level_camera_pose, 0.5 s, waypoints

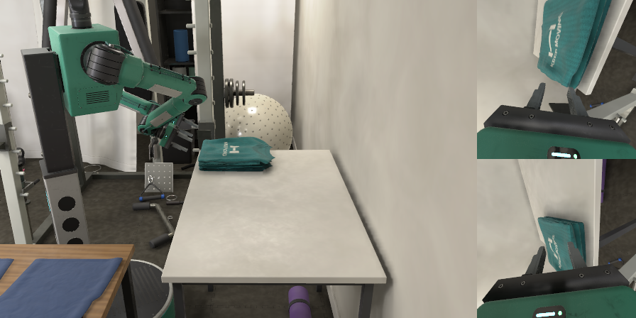R -256 724 1891, 88 48 -1, -48 88 1, 45. L -251 726 2104, 88 48 -1, -48 88 -1, 46. Base. Camera 1657, -1 39 92, 100 2 0
R436681723588548499452588501045 L437681776588548499452588499046 B500500500

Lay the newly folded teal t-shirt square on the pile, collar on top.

R436667723582557499443582501049 L437668776582557498443582499049
